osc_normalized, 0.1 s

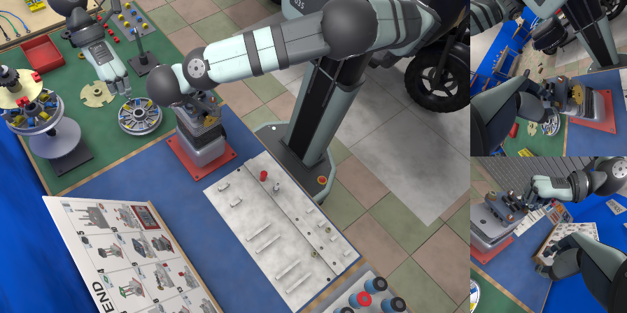R 615 -76 294, -1 0 -100, -1 100 0, 11, tips 13 23 104, 13 56 106, 5 37 63, -8 34 56. L 504 32 264, 1 0 -100, 70 71 1, 5, tips 11 -28 103, 14 -52 106, 5 -38 52, -8 -36 47. Base. Camera 723 452 880, -31 -37 -88, -80 59 4

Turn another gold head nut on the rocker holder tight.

[0.000, -0.003, 0.000, 0.000, 0.000, 0.000, 0.74, 0.000, 0.000, 0.000, 0.000, 0.000, 0.000, 0.000, 0.000, 0.000, 0.000, 0.000, 0.000, 0.003, 0.000, 0.002, 0.000, -0.006, 0.254, 0.85, -0.002, 0.014, 0.004, 0.000, -0.007, 0.001, 0.000, 0.000, 0.000, 0.000, 0.000, 0.000, 0.000, 0.000, 0.000]
